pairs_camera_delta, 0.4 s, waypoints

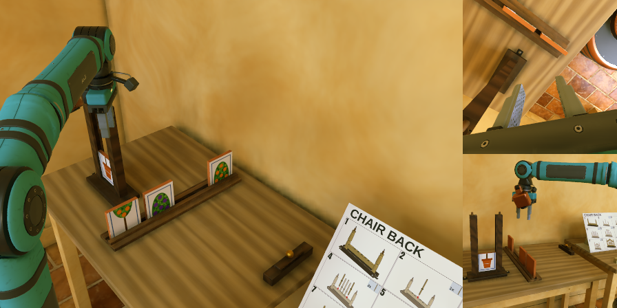R -321 -68 1168, 0 84 55, 1 55 -84, 45. Camera 911, 0 -84 -55

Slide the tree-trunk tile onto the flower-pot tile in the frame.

position x=+15 y=+134 z=+43 rotation rx=-0.1 ry=-26.2 rz=-17.0
